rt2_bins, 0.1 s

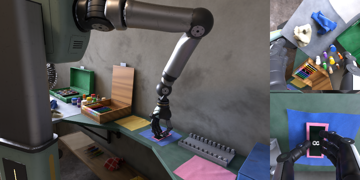R 280 -452 27, 1 -1 -100, 36 93 0, 19, tips 0 -19 145, 23 19 147, 0 17 146, -23 17 146. L 368 371 303, -1 0 -100, 97 25 -1, 126, tips 0 76 145, 23 -74 147, 0 -74 147, -23 -74 147. Base. Camera -543 -585 454, 92 32 -24, 33 -94 2

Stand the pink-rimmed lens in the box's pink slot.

0 129 128 128 128 128 126 175 128 125 128 128 130 128 128 131 128 128 131 128 128 128 128 128 128 128 0 128 128 128 128 128 128 128 128 128 128 128 128 128 128 128
